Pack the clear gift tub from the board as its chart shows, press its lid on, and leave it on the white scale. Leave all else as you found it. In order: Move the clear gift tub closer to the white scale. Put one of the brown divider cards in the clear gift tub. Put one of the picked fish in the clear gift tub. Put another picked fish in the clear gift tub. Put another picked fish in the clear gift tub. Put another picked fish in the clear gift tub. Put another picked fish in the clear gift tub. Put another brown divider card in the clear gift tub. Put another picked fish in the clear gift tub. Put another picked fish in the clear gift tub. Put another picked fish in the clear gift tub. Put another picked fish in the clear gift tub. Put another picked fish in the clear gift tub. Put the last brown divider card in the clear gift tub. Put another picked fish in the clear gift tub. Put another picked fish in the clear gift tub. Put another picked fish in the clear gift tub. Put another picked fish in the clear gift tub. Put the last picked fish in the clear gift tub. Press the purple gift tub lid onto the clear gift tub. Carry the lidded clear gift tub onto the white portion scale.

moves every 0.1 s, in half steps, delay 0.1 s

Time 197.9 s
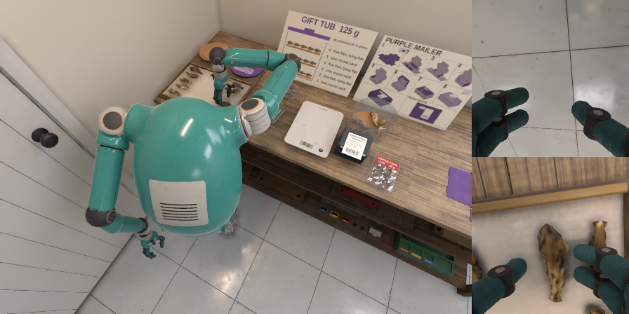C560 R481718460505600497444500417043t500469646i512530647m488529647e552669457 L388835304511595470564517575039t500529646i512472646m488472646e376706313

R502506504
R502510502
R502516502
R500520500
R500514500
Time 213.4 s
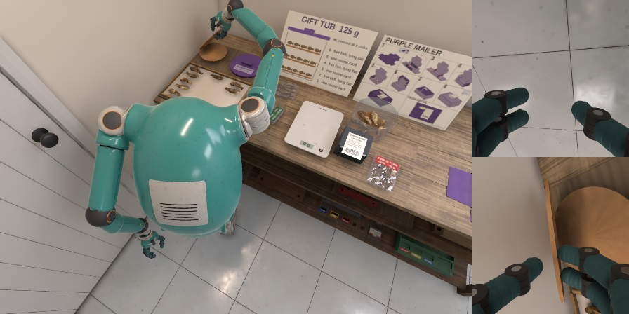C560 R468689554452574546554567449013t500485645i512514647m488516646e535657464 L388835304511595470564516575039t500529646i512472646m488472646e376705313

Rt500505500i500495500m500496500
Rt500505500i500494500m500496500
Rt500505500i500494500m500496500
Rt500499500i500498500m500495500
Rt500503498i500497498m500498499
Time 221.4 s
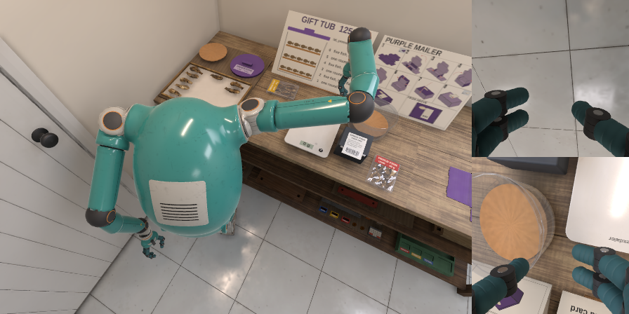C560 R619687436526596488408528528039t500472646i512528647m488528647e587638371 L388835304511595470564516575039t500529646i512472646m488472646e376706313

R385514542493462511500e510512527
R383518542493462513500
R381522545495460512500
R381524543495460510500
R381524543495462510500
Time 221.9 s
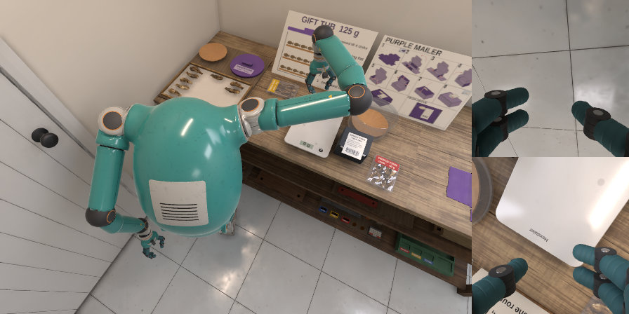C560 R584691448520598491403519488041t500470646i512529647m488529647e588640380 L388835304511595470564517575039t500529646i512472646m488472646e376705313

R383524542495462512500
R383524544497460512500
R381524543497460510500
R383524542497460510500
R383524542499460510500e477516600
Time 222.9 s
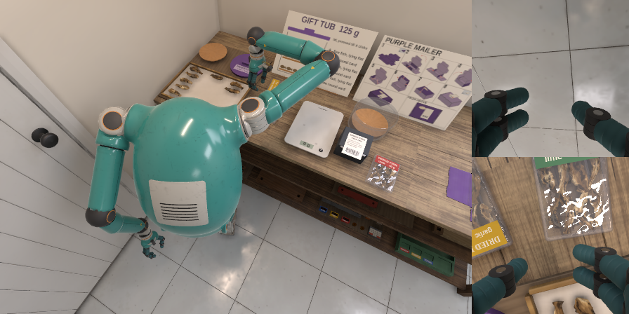C560 R519704471509599495435503424041t500470646i512529647m488529647e578647430 L388835304511595470564517575039t500529646i512472646m488472646e375705313

R392522538501464508500
R416516530500472506500
R443512520500480504500
R473506510
R492502503502498502500
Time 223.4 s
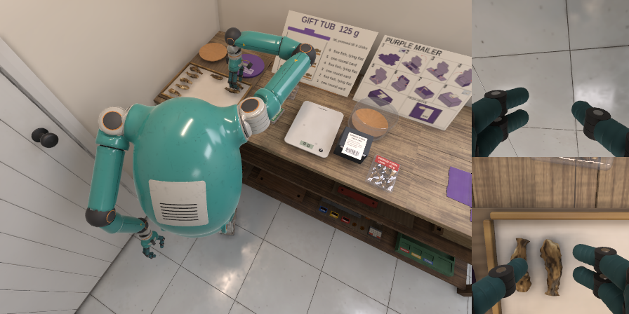C560 R496709479505600497457499410041t500470646i512529647m488529647e561653449 L388835304511595470564517575039t500529646i512472646m488472646e375706313

hold
hold
hold
R488516501m500499500
R478532502500498500500e481508515
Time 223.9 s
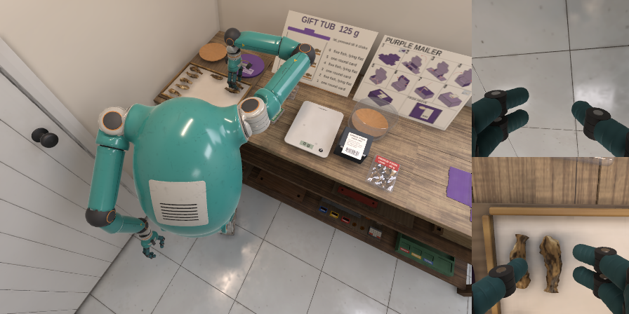C560 R496709479505600498457500410041t500470646i512529647m488529647e561653449 L388835304511595470564516575039t500529646i512472646m488472646e376706313

R478540504
R484536503
R492534499
R496528498
R500526500
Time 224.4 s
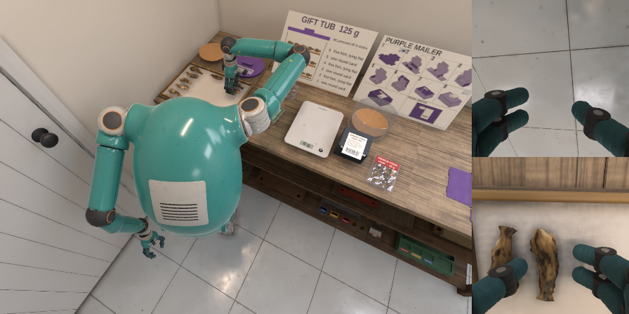C560 R492718480505600498458500409041t500470646i512529647m488528647e558657453 L388835304511595470564517575039t500529646i512472646m488472646e376705313

R500524500
R500514500
hold
Rt500501500m500501500
hold
Rt500504500i500495500m500496500
Rt500505500
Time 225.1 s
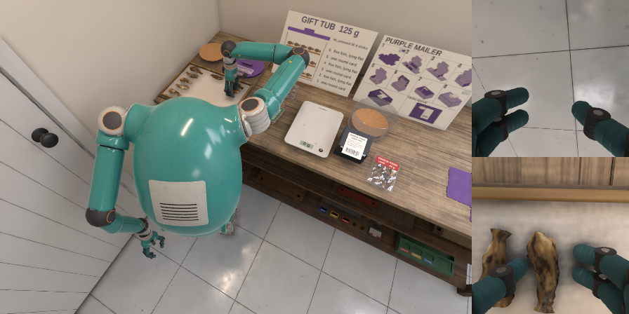C560 R492723479505600498458500409040t500471646i512529647m488528646e558659453 L388835304511595470564516575039t500529646i512472646m488472646e376705313

Rt500505500i500494500
Rt500505500i500494500m500495500
Rt500505500i500494500
Rt500505500i500494500m500495500
Rt500505500i500494500m500495500
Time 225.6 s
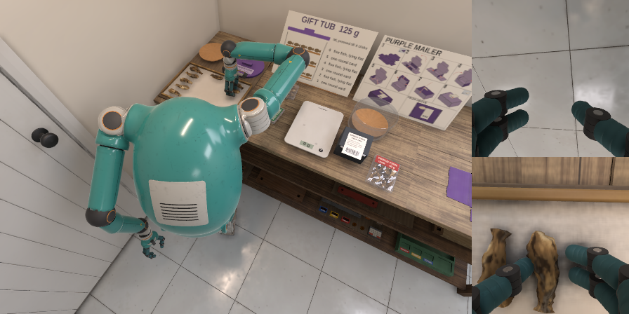C560 R491723479505600498458500409028t500477646i512521647m488524646e558659453 L388835304511595470564516575039t500529646i512472646m488472646e376705313

Rt500505500i500494500
Rt500505500i500494500m500495500
Rt500505500i500494500m500495500
Rt500501500i500499500m500495500
Ri500500499m500495500
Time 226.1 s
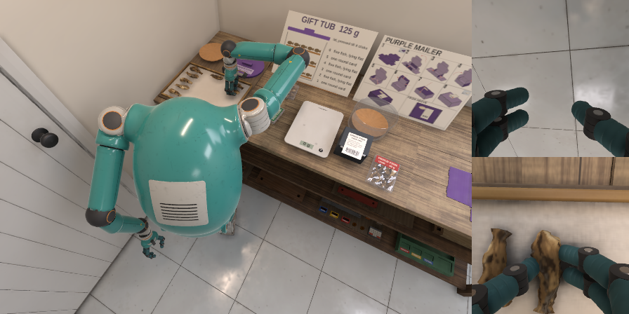C560 R492722480505600498458500409016t500483646i512514648m488518647e558659453 L388835304511595470564516575039t500529646i512472646m488472646e376705313

Rt500503499i500496499m500499500
Rt500507498i500493498m500498499
Rt500510496i500491497m500496498
Rt500511496i500491497m500494498
R500498500m500494498
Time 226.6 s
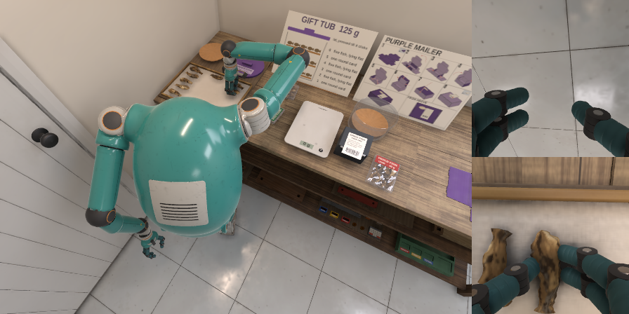C560 R492722480505600498458500409014t500483646i512514647m488517647e558659453 L388835304511595470564516575039t500529646i512472646m488472646e376705313

R500474500
R506448498
R529436488498498500500
R558440476496496500500
R590458464494494500500
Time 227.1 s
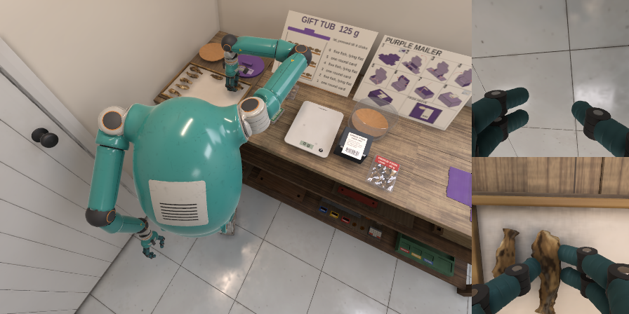C560 R494714478505600497459500409013t500484646i512514647m488516646e560655451 L388835304511595470564516575039t500529646i512472646m488472646e376705313

R609476454494494500500
R619484449492494501500
R619484449492494501500
R619482451492492501500
R617484452492492501500
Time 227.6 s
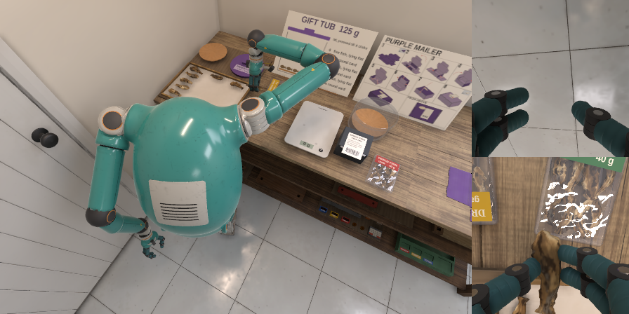C560 R523706467504600492464495407013t500484646i512514647m488516646e580649427 L388835304511595470564516575039t500529646i512472646m488472646e376705313

R617484452494494500500
R617484452494494500500
R619484449494492500500
R619484451492492501500e503480408
R619484451492492501500e500488416
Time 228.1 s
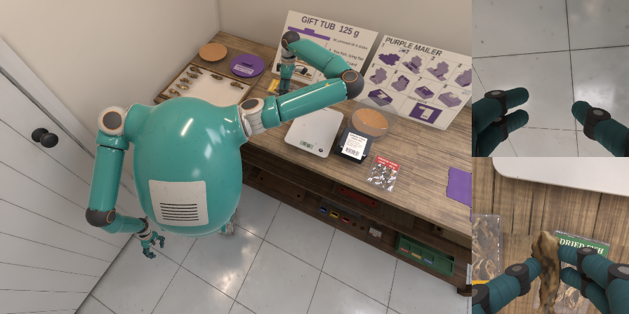C560 R555701453504599487470489405013t500484646i512514647m488516646e589641396 L388835304511595470564516575039t500529646i512472646m488472646e376705313

R617482452494492502500e495490426
R617484450494494500500e492488438
R619484449494494500500e492492450
R617484452494492500500e493494462
R617484452494492500500e494496474
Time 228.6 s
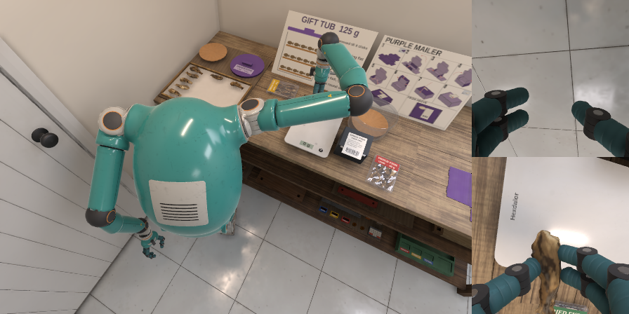C560 R587697440503598481477482404013t500484646i512514647m488516646e588638377 L388835304511595470564517575039t500529646i512472646m488472646e376705313

R619488449492492501500
R619490451494492500500
R619496451494492500500
R619500451494492500500
R617502454492492501500e508512529
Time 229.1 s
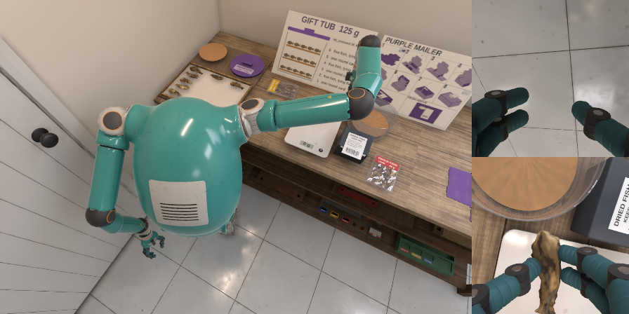C560 R620694427502597476484477404013t500484646i512514647m488516646e587637373 L388835304511595470564516575039t500529646i512472646m488472646e376705313

R609502456494494498500e511516537
R586502466496494498500
R559502478496496498500
R529502490
hold
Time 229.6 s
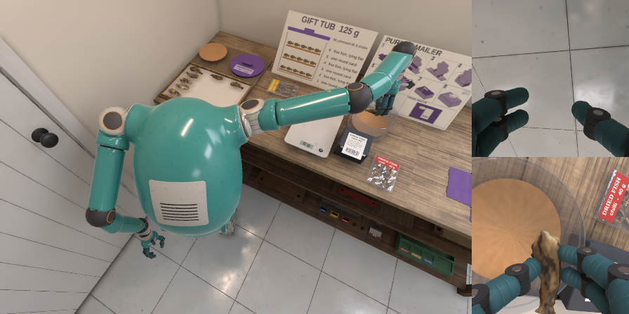C560 R645694416502596472488472405013t500484646i512514647m488516646e589640383 L388835304511595470564516575039t500529646i512472646m488472646e376706313

hold
hold
R500526500
R500554496
R498566494
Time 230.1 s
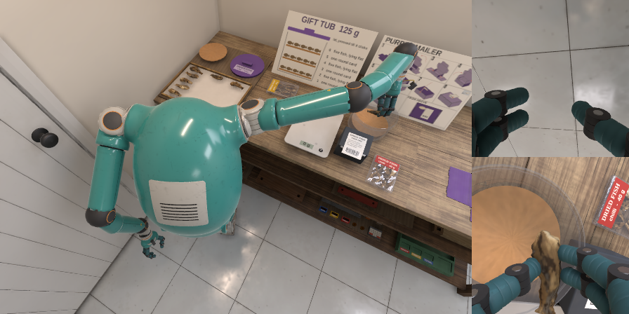C560 R646696416503596471488472405013t500484646i512514647m488516646e589640383 L388835304511595470564516575039t500529646i512472646m488472646e376705313

R498564494
R498552494
R500542496
R500532498
R500526498
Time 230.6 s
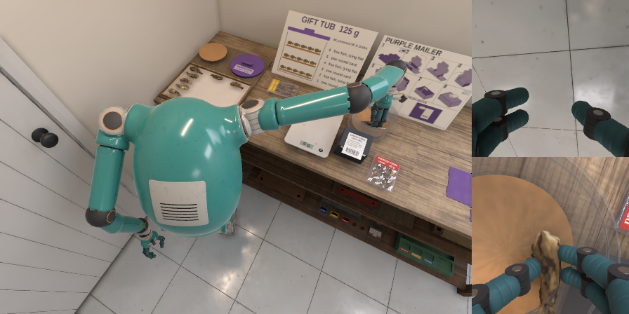C560 R646712414503596471488471405013t500484646i512514647m488516646e589641383 L388835304511595470564516575039t500529646i512472646m488472646e376705313

R498516498
hold
hold
hold
Rt500504499i500495499m500497499
Rt500499500i500499500m500499500
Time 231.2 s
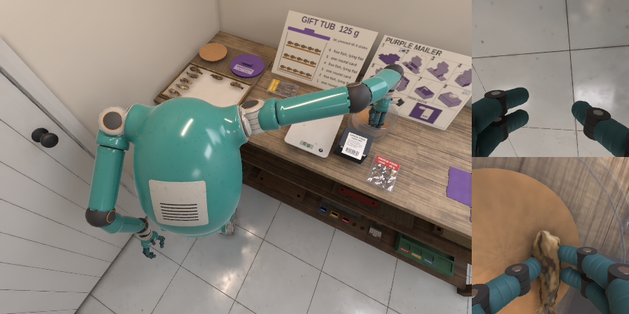C560 R645716414503596471489472405013t500484646i512514647m488516646e589642383 L388835304511595470564516575039t500529646i512472646m488472646e376705313

Rt500498500i500501500m500502500
Rt500498500i500503500m500503500
Rt500497500i500504500m500505500
Rt500493499i500510499m500507500
Ri500508499m500504500
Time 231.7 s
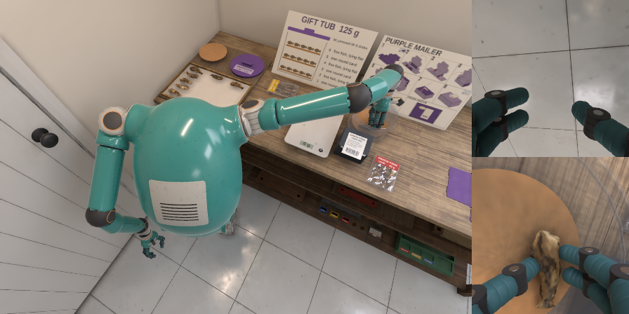C560 R646715414503596471488472405019t500481646i512516648m488519646e589642383 L388835304511595470564516575039t500529646i512472646m488472646e376706313

Rt500496500
Ri500502500
hold
R500488500
R502464500
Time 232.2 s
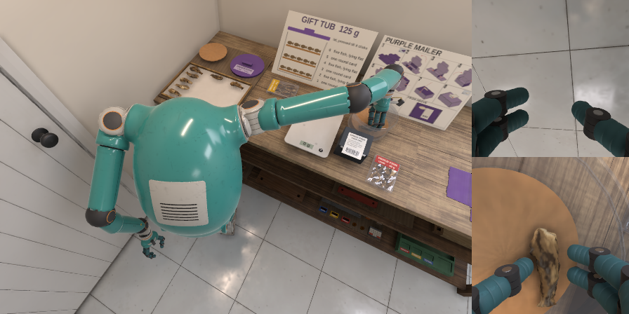C560 R646715414503596471488472405030t500476646i512524647m488523647e589642383 L388835304511595470564516575039t500529646i512472646m488472646e376705313

R502438504e499498490
R501418508e500498494
R477420518e497492488
R440438526500500500500
R406460537502502498500
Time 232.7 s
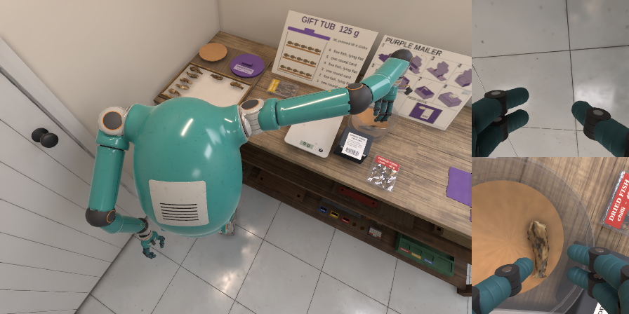C560 R645701415503596471488472405030t500476646i512524647m488523647e589640381 L388835304511595470564517575039t500529646i512472646m488472646e376705313

R385482540504504498500
R375494545504504498500e492494467
R371500545504504498500e497500480
R371502545504506498500e500502496
R371506543504506500500
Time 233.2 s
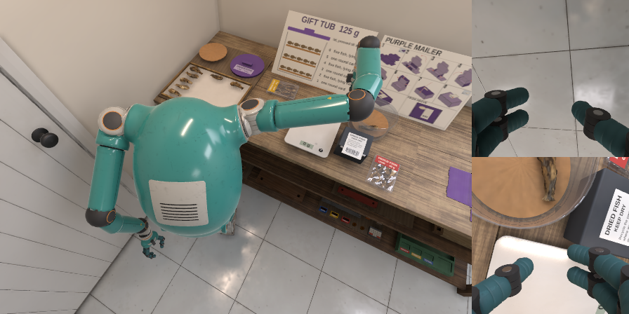C560 R614693427506596474485476404030t500476646i512524647m488523647e586637371 L388835304511595470564516575039t500529646i512472646m488472646e376705313

R371510545504504500500
R371512545504504500500
R371512545504504500500
R371512543504504500500
R373512543504504500500
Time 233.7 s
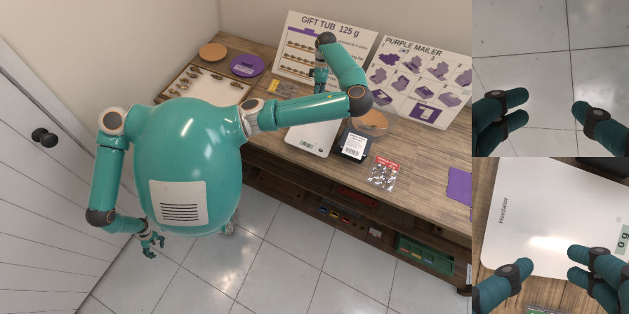C560 R580695438508597478481480404030t500476646i512524647m488523647e587637377 L388835304511595470564516575039t500529646i512472646m488472646e376705313

R373512543504506500500
R371514543504506500500
R371512543504504500500
R375512543504504498500e479524626
R375512545504504498500
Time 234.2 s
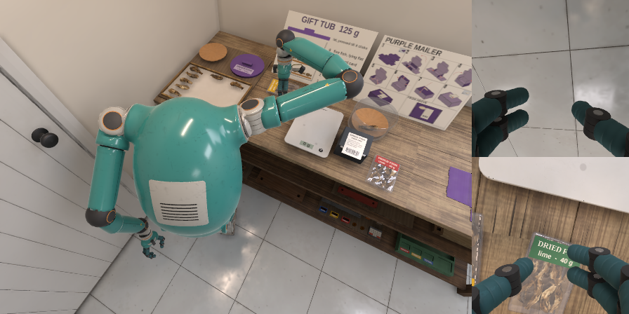C560 R549698448509598481477484404030t500476646i512524647m488523647e588643403 L388835304511595470564517575039t500529646i512472646m488472646e375706313

R373510545504504498500
R375510543504504500500
R377510543504504498500
R377512543504504498500e408512611
R377512543506504498500
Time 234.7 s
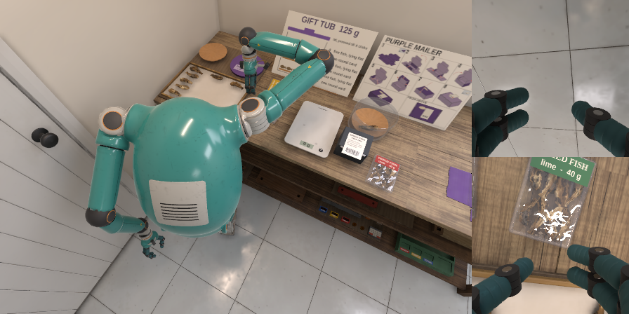C560 R515701460511598484473488404030t500476646i512524647m488523647e572650438 L388835304511595470564517575039t500529646i512472646m488472646e375706313

R375510543506504498500
R373510543506504500500
R375512543506504500500
R377512543506504498500
R375512543506504498500
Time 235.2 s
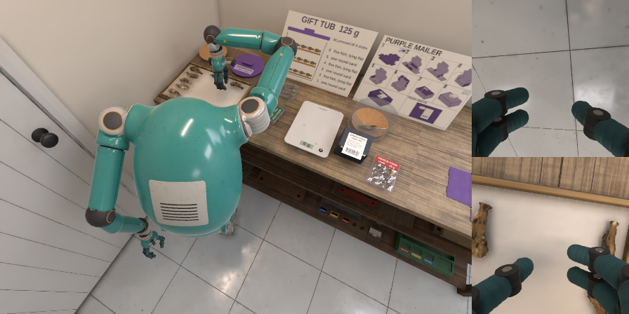C560 R478704472514598488469492405030t500476646i512524647m488523647e542652461 L388835304511595470564517575039t500529646i512472646m488472646e375706313

R375512543506504500500
R375510545506504500500
R379510543506504498500
R381510543
R396508537506502500500
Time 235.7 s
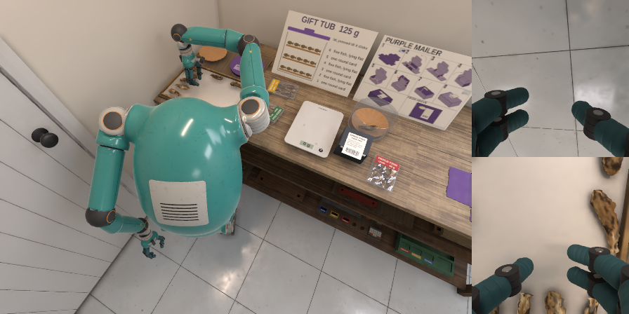C560 R447707483516598490465496406030t500476646i512524647m488523647e505654467 L388835304511595470564517575039t500529646i512472646m488472646e375706313

R424506529
R455504519
R483502509502500502500
hold
R502500500502500500500
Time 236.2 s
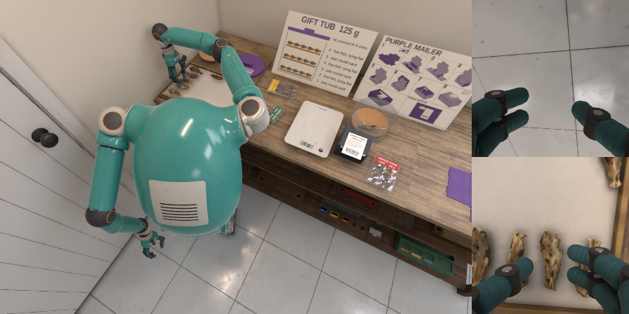C560 R426709490516598492463499407030t500476646i512524647m488523647e484654462 L388835304511595470564516575039t500529646i512472646m488472646e375706313

R500500500
hold
hold
R498524502500500504500t500497500i500503500m500503500
R498548504502500506500
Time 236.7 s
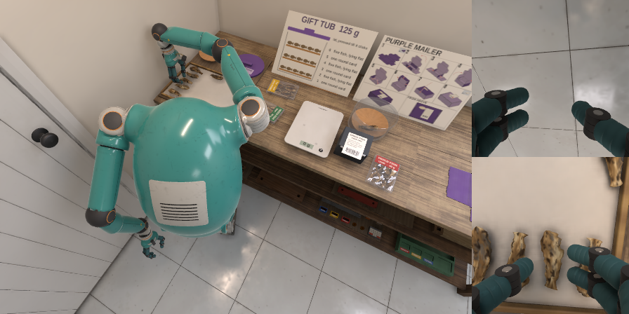C560 R426709490517598493463500407030t500476646i512524647m488523647e484654462 L388835304511595470564516575039t500529646i512472646m488472646e376706313

R498552502502500506500m500503500
R498542500
R500536500
R500530500
R500518500
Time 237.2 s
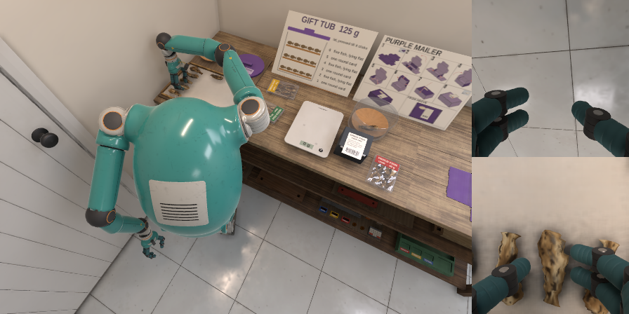C560 R425720490513599495463500407036t500473646i512526647m488526647e486661463 L388835304511595470564516575039t500529646i512472646m488472646e376706313

hold
R500502500
hold
hold
Rt500505500i500495500m500497501
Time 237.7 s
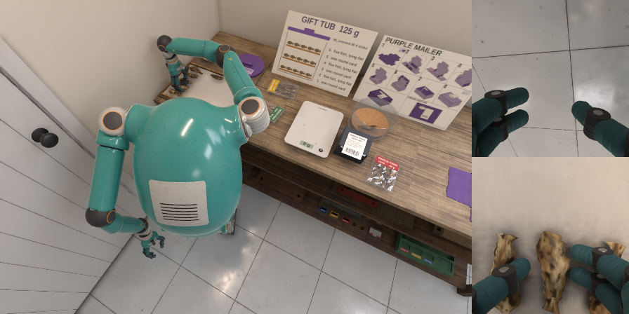C560 R425722490513599494463500407036t500473646i512526647m488526646e486662463 L388835304511595470564516575039t500529646i512472646m488472646e376706313

Rt500506500i500494500m500496501
Rm500495500
Rt500506500i500494500m500494500
Rt500506500i500494500m500494500
Rt500506500i500494500m500494500
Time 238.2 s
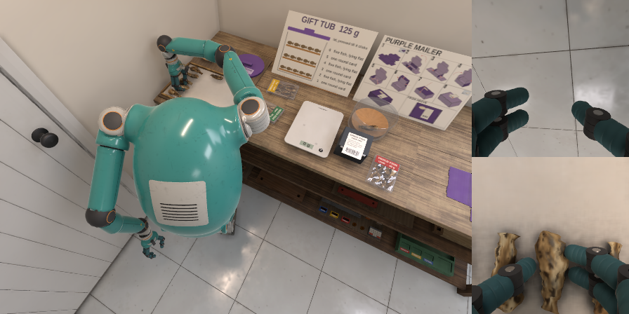C560 R425722490513599494464499407026t500479646i512521647m488524647e486662463 L388835304511595470564516575039t500529646i512472646m488472646e376706313

Rt500506500i500494500m500494500
Rt500506499i500494499m500493499
Rt500501499i500499499m500493499
Rt500503499i500496499m500496499
Rt500507497i500494498m500494498
